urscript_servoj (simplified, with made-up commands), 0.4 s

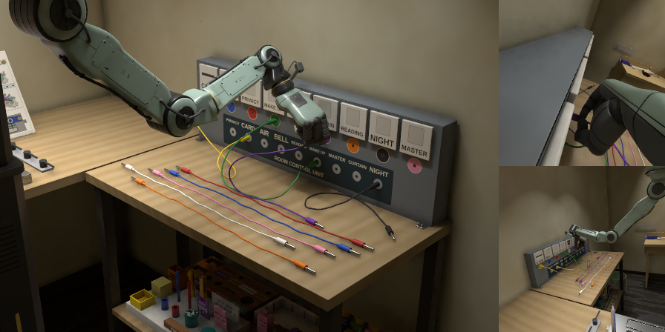R joints -6 40 67 -39 -98 96, 769 -67 941, 25 -2 -97, -9 -100 0, 0, tips 21 46 129, 25 64 131, 8 54 76, -14 52 68. Torso joints 666. Camera -502 -1263 1620, 60 70 -39, 76 -66 0
servoj([-0.0990, 0.7010, 1.1659, -0.6875, -1.7177, 1.6818])
rq_move(255)
set_thumb([0.021, 0.046, 0.129])
set_index([0.025, 0.064, 0.131])
set_middle([0.008, 0.054, 0.076])
set_ring([-0.014, 0.052, 0.068])
set_torso([0.666])

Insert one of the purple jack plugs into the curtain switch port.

servoj([-0.0991, 0.7541, 1.0663, -0.6829, -1.6780, 1.7110])
set_thumb([0.025, 0.062, 0.119])
set_index([0.029, 0.048, 0.120])
